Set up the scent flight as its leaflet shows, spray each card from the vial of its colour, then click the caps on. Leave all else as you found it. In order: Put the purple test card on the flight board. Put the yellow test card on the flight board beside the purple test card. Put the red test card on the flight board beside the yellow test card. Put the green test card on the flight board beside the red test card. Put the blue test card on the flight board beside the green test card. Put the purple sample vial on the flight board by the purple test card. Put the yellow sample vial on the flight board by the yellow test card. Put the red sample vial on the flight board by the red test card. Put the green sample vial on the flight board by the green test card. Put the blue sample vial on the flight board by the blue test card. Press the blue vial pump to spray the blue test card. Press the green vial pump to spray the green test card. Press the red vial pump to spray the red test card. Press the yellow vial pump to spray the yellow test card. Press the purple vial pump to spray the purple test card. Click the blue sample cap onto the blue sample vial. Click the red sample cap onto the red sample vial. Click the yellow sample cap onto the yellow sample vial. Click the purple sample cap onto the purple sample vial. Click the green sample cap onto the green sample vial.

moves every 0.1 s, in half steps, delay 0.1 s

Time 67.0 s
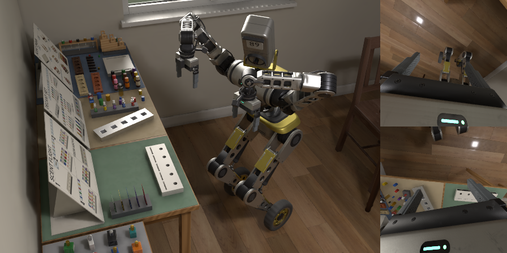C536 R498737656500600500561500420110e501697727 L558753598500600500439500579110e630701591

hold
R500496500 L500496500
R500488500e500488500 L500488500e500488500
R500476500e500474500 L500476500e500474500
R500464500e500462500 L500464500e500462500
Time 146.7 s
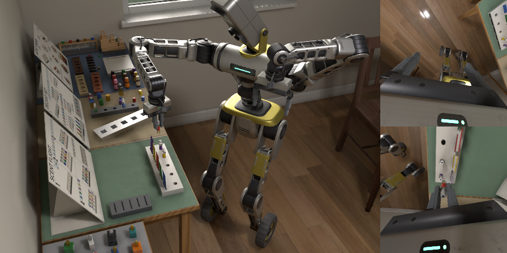C536 R470764599500600501422500438015e445703667 L574708559500600500415500553110e643657578

R542518402498474499500
R534542418500474500500
R520574447499474502500e521526443
R509588475497478501500 Le500500500
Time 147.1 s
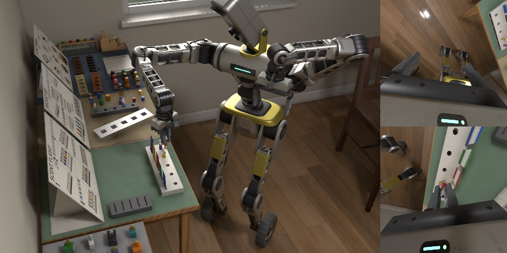C536 R477770583500600501434501425015e449704651 L574708559500600500415500553110e643657578

R502578492498482499500
R498556499498488499500
R499536502
R500514500
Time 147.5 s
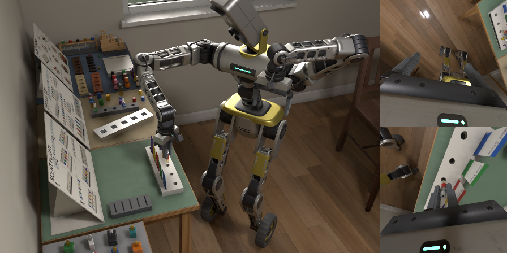C536 R477785581500600500443500418015e451711646 L574708559500600500415500553110e643657578

hold
hold
hold
hold
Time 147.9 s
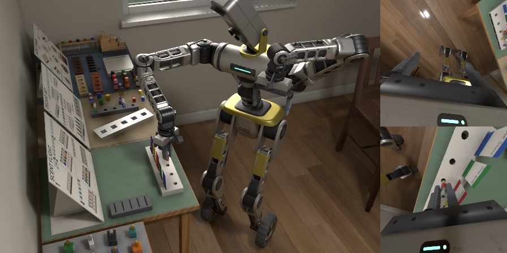C536 R477786581500600500442500418015e451711646 L574708559500600500415500553110e643657578

hold
R499506502
R500514504502500501500
R500516504
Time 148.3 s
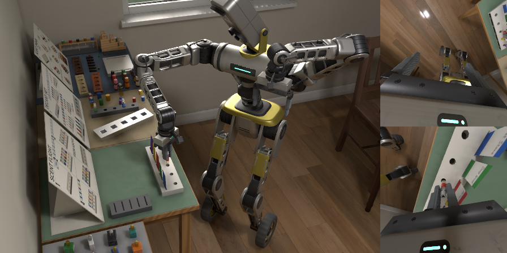C536 R477787582500600500442500418015e451711646 L574708559500600500415500553110e643657578

R500514500
R500512500
R500512500
hold
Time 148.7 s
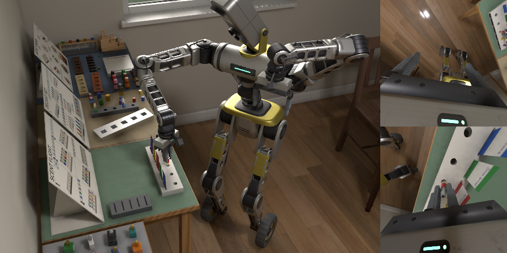C536 R477789582500600500443500418015e451713645 L574708559500600500415500553110e643657578

hold
hold
R498512499
R498522499500500500517
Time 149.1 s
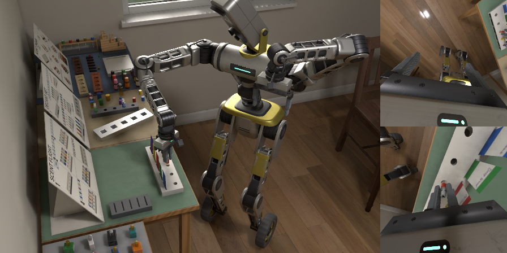C536 R477790582500600500442500418015e451713645 L574708559500600500415500553110e643657578

R498520499
hold
hold
R503494499
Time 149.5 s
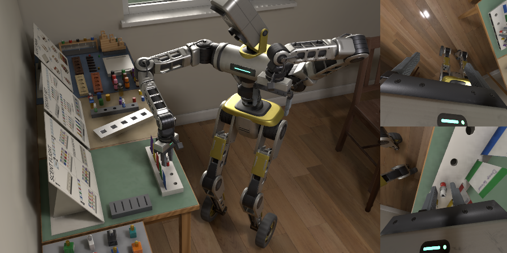C536 R477794582500600501442500418032e451715645 L574708559500600500415500553110e643657578

R501468498500502500500
R499438502500506500500
R490416510499512502500
R477410524500518500500
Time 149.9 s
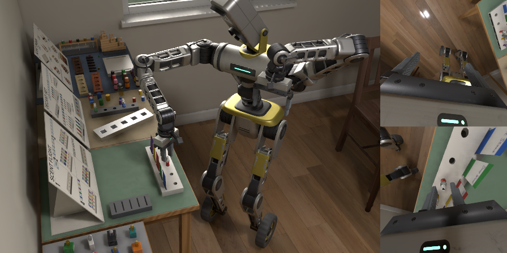C536 R477785582500600500440500420032e451712646 L574708559500600500415500553110e643657578

R456430546500522500500
R436458569500522500500
R424482581501522498500
R422494582501522498500
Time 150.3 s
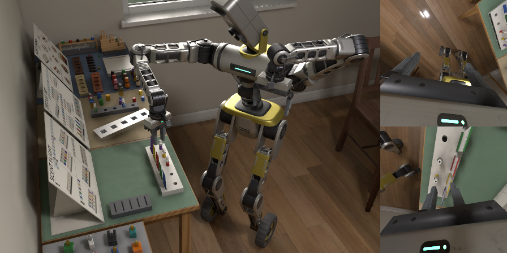C536 R466772593500600500428499430032e446706659 L574708559500600500415500553110e643657578

R422500582502522501500
R422500582502522501500
R423500583500522500500
R422500582500522500500
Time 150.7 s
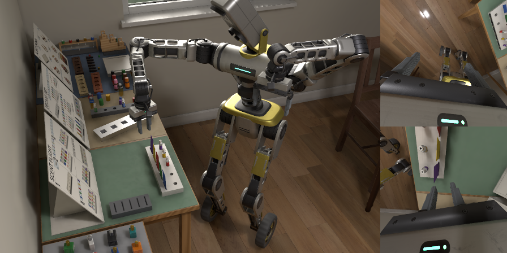C536 R450771611500600500418500443032e443707680 L574708559500600500415500553110e643657578

R422502582502522501500
R422502582502522501500
R422500582500522500500
R422500582500522500500
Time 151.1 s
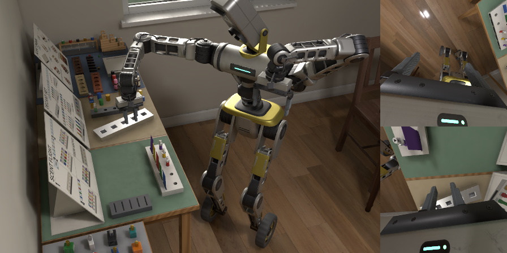C536 R431772631500600500409500459032e447709701 L574708559500600500415500553110e643657578

R423500583500522500500
R423500583502522501500
R422500582502522501500
R422500582500522500500
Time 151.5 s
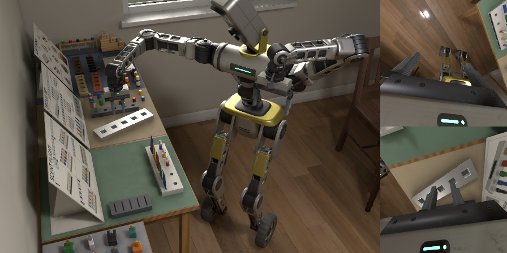C536 R416772646500600500404500472032e450710709 L574708559500600500415500553110e643657578

R422500582500522500500
R422500582502522501500
R422502582501522503500
R422504582499522502500
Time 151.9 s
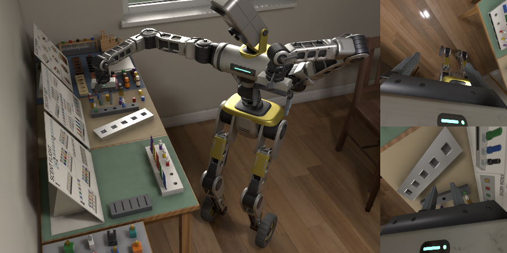C536 R400772664501600500401501488032e452711713 L574708559500600500415500553110e643657578

R424512581500522500500
R428524574502522501500
R446538555502518501500e485500469
R468546532501512503500e487502474
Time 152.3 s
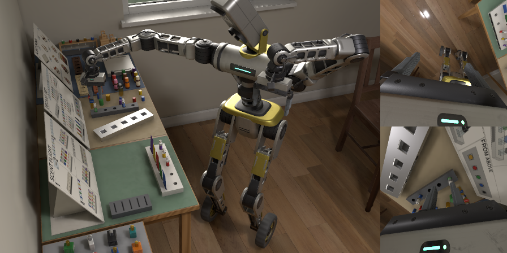C536 R383776681501600500400501506032e449711708 L574708559500600500415500553110e643657578

R486536513501506503500e491504483
R495520502e495504493
R498506499e497502498
R501502498500500500500e498500499
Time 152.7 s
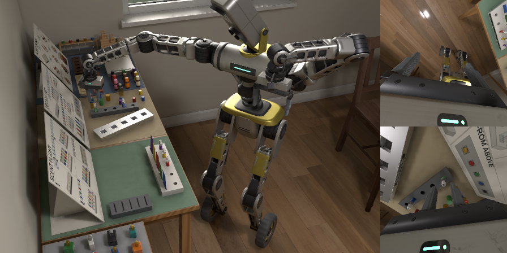C536 R381782683500600500400500509032e448711706 L574708559500600500415500553110e643656578

Re499500502
R500500500
hold
R500502500
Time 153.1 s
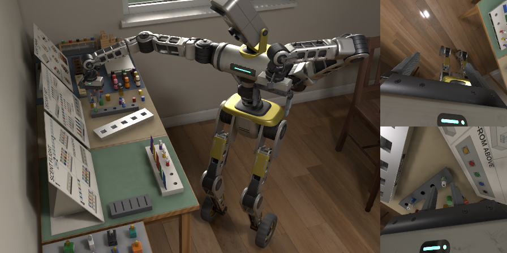C536 R381782683500600500400500509032e448712706 L574708559500600500415500553110e643657578

R501516498
R501532498
R500546500
R500550500
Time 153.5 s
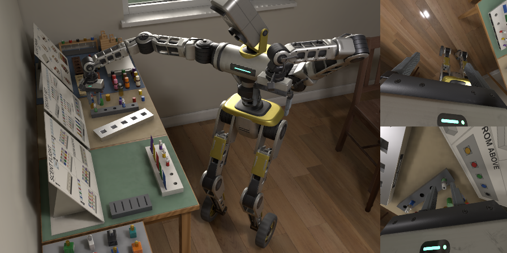C536 R382786683500600500400500509032e448712705 L574708559500600500415500553110e643657578

R500538500
R500520500
R500508500
hold
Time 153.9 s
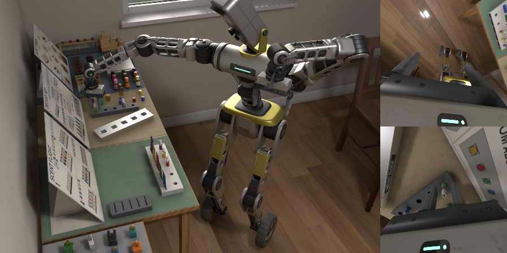C536 R382793683500600500400500509032e447714702 L574708559500600500415500553110e643657578

hold
R500500500500500500468
hold
hold
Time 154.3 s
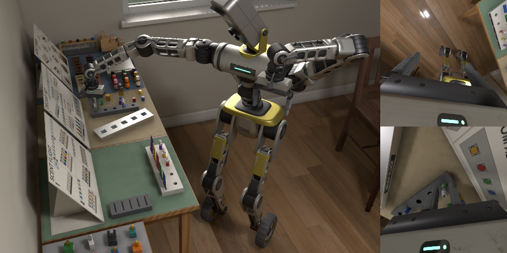C536 R382793683500600500400500509016e447715702 L574708559500600500415500553110e643657578

hold
R500494500
R500470500500498500500
R500440500500494500500
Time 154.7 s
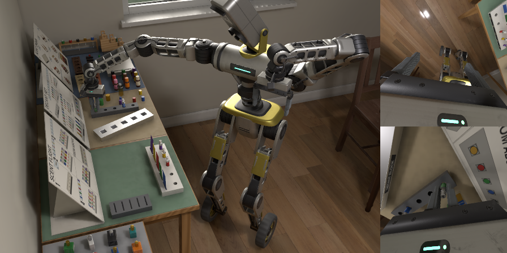C536 R382792683500600500400500509016e447714702 L574708559500600500415500553110e643657578

R500412500500484500500
R502398497500476500500
R518402480501470498500
R536418461501470498500
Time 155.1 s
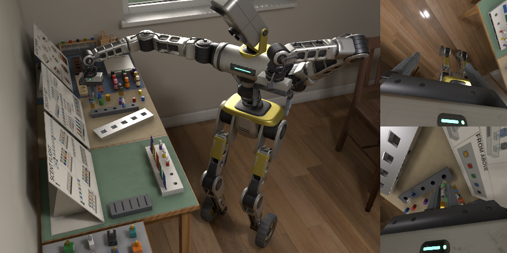C536 R382773682500600500400500496016e449711707 L574708559500600500415500553110e643657578

R553446438500470500500
R566472423500470500500
R572490417501468498500
R576498414499468497500
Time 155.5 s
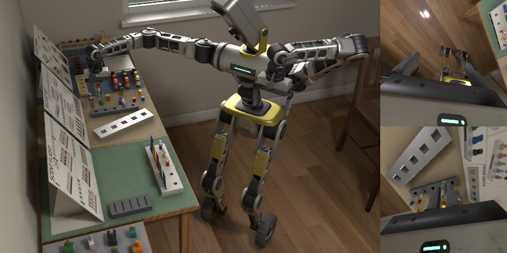C536 R394763669499600500404499473016e451710712 L574708559500600500415500553110e643657578

R576502414499470497500
R575502416499470497500
R574502413499470497500
R574500413498470499500e485488469 Le500500500
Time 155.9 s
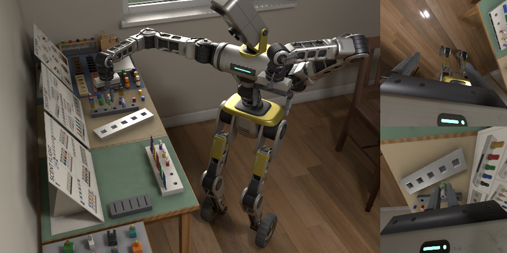C536 R410763651500600500412500452016e451710711 L574708559500600500415500553110e643657578

R573500415500470500500
R573498415500470500500
R575502416501470498500
R573500415498470499500
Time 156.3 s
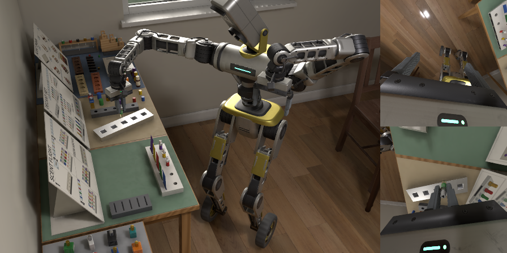C536 R425763632500600501425500434016e447707702 L574708559500600500415500553110e643657578

R573500415498470499500
R575500416498470499500
R575500416500470500500e491484422
R572500417500470500500
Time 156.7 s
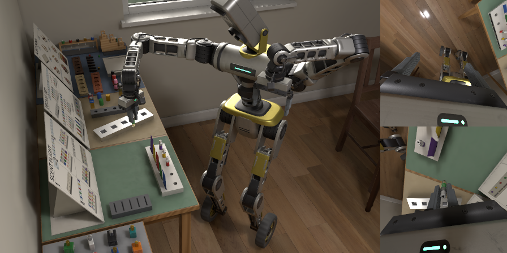C536 R441763614500600500442500419016e444705688 L574708559500600500415500553110e643657578

R573500415498470499500
R572500417498470499500
R572500417500470500500
R573500415500470500500
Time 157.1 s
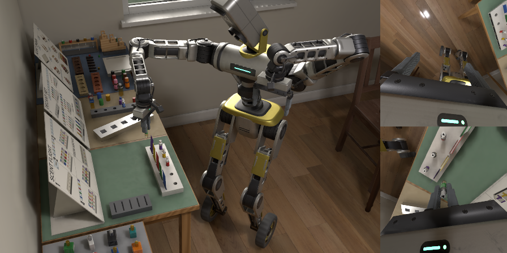C536 R457763596500600500461500408016e444703670 L574708559500600500415500553110e643657578

R575502416500470500500e527490407
R573504415498470499500
R570512416498470499500
R566528423500470500500
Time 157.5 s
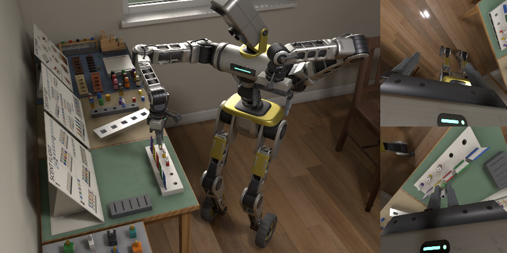C536 R472764578500600501483501402016e450702649 L574708559500600500415500553110e643657578

R550558443499470502500
R530584467497470501500
R511586488498476499500
R501570498498482499500
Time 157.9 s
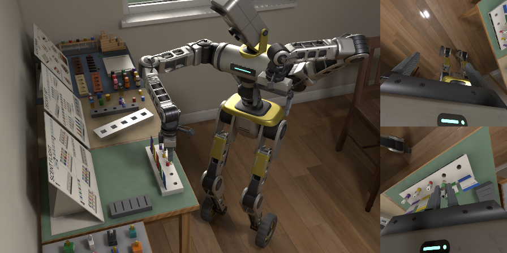C536 R482777568500600501504501400016e457708635 L574708559500600500415500553110e643657578

R498542499
R500522500500496500500
R500508500
hold
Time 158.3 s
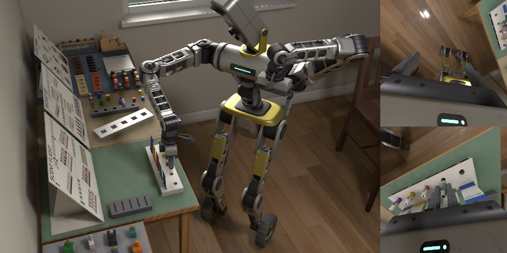C536 R482786568500600500511500401016e458713634 L574708559500600500415500553110e643657578

hold
hold
hold
R499506502
